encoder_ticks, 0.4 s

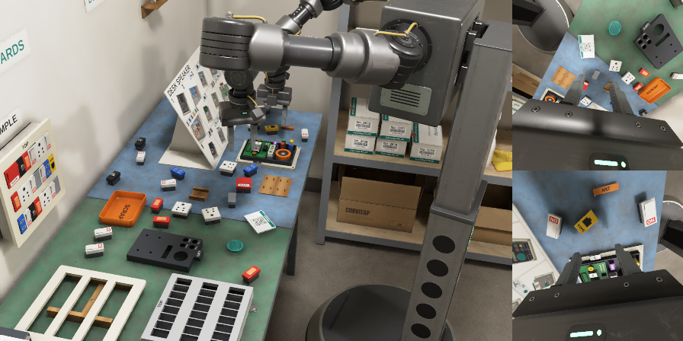R joints 85 9 -122 80 -57 0 57, 536 -119 83, 0 0 -100, -96 -26 -1, 62. L joints 110 49 -121 130 -70 1 -62, 408 323 261, 0 0 -100, 75 66 0, 46. Torso joints 882. Base. Camera -215 1427 1045, 38 -73 -56, -88 -47 2
3013,2154,660,2960,1405,2047,2697,62,3302,2610,676,3525,1250,2054,1344,46,882,0,0,2048

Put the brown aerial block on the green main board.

3016,2283,629,3032,1443,2018,2635,62,3227,2696,637,3432,1289,1988,1370,46,883,0,0,2048
